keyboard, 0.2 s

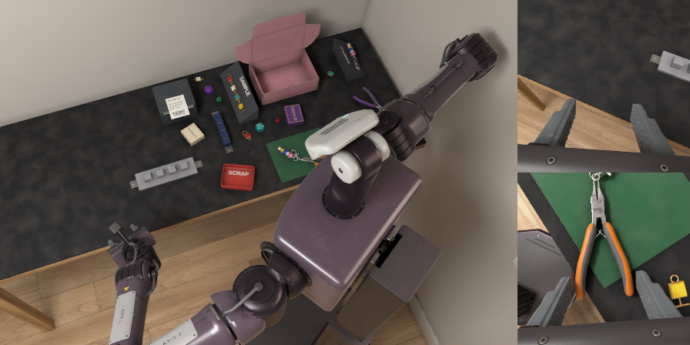R 277 1502 785, -37 93 5, 15 0 99, 69. L -344 1383 491, -45 71 55, 78 0 63, 60. Base. Camera 1521, 2 90 45, 100 -2 0

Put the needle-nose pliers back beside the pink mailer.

R> x40
